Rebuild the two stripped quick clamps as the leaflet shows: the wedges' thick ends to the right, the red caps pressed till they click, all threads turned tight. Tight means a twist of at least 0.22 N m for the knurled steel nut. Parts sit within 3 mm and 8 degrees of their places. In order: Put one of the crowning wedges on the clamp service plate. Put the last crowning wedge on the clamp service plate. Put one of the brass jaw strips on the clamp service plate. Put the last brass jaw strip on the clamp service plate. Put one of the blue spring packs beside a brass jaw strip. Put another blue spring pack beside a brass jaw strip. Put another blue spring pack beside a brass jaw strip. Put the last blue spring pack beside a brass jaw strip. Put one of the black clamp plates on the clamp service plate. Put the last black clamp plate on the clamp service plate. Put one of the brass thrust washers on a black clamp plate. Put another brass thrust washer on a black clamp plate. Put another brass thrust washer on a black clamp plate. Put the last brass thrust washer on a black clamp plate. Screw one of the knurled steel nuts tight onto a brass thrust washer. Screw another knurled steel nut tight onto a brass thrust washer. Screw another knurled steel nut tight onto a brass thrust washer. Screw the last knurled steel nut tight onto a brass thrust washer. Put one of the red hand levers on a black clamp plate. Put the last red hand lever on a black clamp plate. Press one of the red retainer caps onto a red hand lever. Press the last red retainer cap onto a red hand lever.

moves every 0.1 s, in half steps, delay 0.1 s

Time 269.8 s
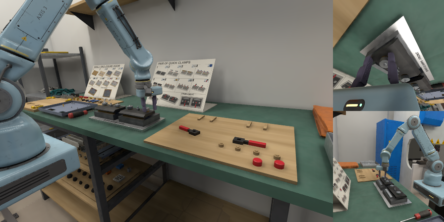C517 R477555429500600499415499448037e436438402

R487500540
R504500537
R521500530
R533500520
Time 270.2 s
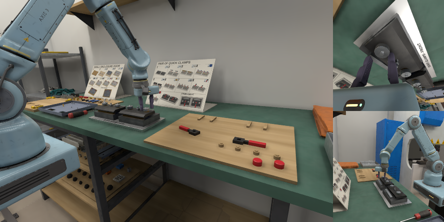C517 R474555437499600499415499448037e435439406

R535500510
R532500493
R531500475
R532500459
